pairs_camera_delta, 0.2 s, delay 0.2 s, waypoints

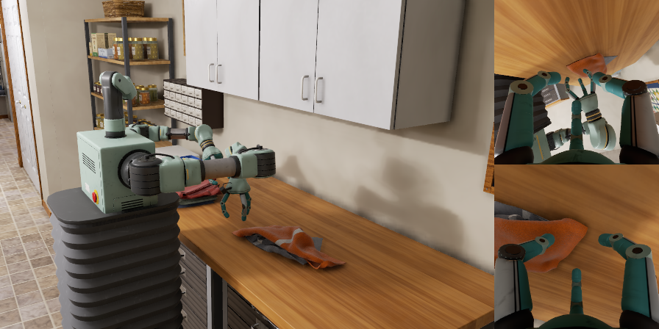R -31 194 1807, 4 98 18, -39 -15 91, 76, tips 0 -46 147, 40 23 147, -40 23 147. L -110 55 1990, 39 82 -43, 85 -14 50, 57, tips 0 36 147, 31 -18 147, -32 -18 146. Base. Camera 765, 1 -96 -28

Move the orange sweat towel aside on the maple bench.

R: position x=+3 y=+16 z=+7 rotation rx=-1.5 ry=-0.2 rz=-0.8 grip=+1 thumb thumb_x=+0 thumb_y=+0 thumb_z=+0 index index_x=+1 index_y=+1 index_z=+0 middle middle_x=+0 middle_y=+0 middle_z=+0 | L: position x=+0 y=+0 z=+0 rotation rx=+0.5 ry=+0.6 rz=-0.1 grip=-1 thumb thumb_x=+0 thumb_y=+0 thumb_z=+0 index index_x=+1 index_y=-1 index_z=+0 middle middle_x=-1 middle_y=+0 middle_z=+0 | base forward=+0 left=+0 turn_left=+0.0
